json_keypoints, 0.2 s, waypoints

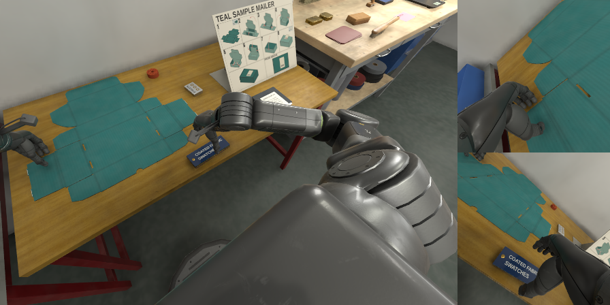R 404 -228 76, 0 0 -100, 100 4 0, 84, tips 15 -3 124, 21 96 126, 4 97 125, -12 97 122, -28 97 106. L 698 225 19, -15 1 -99, -99 5 15, 44, tips 15 -17 124, 21 -76 125, 4 -77 125, -12 -77 122, -27 -79 109. Base. Head -37 54. Camera 79 -45 566, 42 -36 -83, -60 -80 4
{"right": {"points": [404.1, -228.0, 196.4, 351.7, -229.6, 76.6, 455.7, -225.6, 76.2], "thumb": [15.4, -2.5, 124.3], "index": [21.0, 96.4, 125.5], "middle": [4.1, 96.5, 125.2], "ring": [-12.4, 96.9, 121.6], "little": [-27.7, 97.3, 106.0]}, "left": {"points": [716.6, 224.6, 137.2, 667.0, 227.1, 23.4, 729.9, 223.6, 13.7], "thumb": [15.3, -17.3, 124.2], "index": [21.3, -75.7, 125.0], "middle": [4.2, -76.5, 125.2], "ring": [-12.4, -76.9, 121.7], "little": [-27.5, -79.0, 109.0]}, "base": [0.0, 0.0, 0.000], "head": [-0.651, 0.939]}

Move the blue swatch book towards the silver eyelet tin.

{"right": {"points": [404.4, -228.1, 196.4, 352.0, -229.7, 76.6, 455.8, -225.7, 76.2], "thumb": [15.3, -2.6, 124.3], "index": [21.0, 96.4, 125.6], "middle": [4.0, 96.3, 125.2], "ring": [-12.5, 97.3, 121.7], "little": [-27.3, 97.5, 105.6]}, "left": {"points": [716.2, 224.1, 134.1, 665.2, 226.8, 20.9, 728.8, 223.2, 10.5], "thumb": [15.4, -17.0, 124.2], "index": [21.2, -76.7, 125.1], "middle": [4.1, -76.7, 125.4], "ring": [-12.4, -77.3, 121.6], "little": [-27.4, -79.6, 109.1]}, "base": [0.1, 0.1, -0.001], "head": [-0.656, 0.942]}
